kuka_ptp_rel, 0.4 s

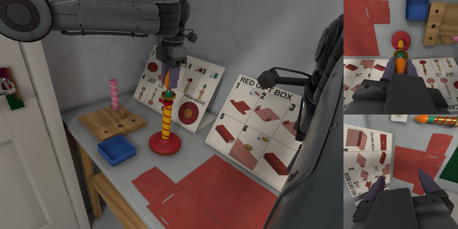R joints -12 4 -5 110 -13 -78 91, 426 -199 296, 33 4 -94, -89 -32 -33, 94. L joints 9 1 -16 86 42 -95 143, 465 206 269, 0 0 -100, 18 98 0, 31. Torso joints 771. Base. Camera 33 -230 540, 61 58 -54, 72 -69 7

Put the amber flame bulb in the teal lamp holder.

L: PTP_REL {A1 -1.97, A2 -0.38, A3 3.91, A4 2.15, A5 -19.00, A6 0.21, A7 -29.23}
L: GRIP(27.5)
